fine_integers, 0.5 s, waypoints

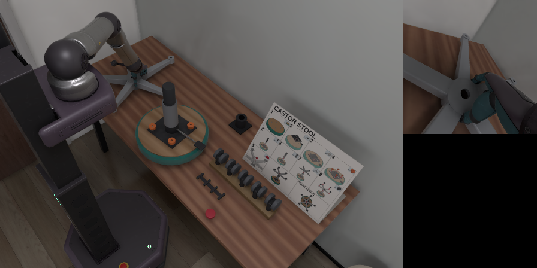R 509 424 40, -4 4 -100, 72 69 0, 72, tips 16 5 126, 23 86 126, 9 97 125, -10 40 61, -21 40 55. Base. Camera -189 -859 1307, 43 47 -77, 75 -67 1
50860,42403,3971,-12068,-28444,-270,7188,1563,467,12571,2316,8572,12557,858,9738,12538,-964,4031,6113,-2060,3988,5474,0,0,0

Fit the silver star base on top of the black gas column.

51102,42574,8314,-11730,-27619,-931,5602,1896,6038,11149,2099,5428,11961,570,6785,12148,-958,4123,5652,-2103,4084,5164,6,-6,-1
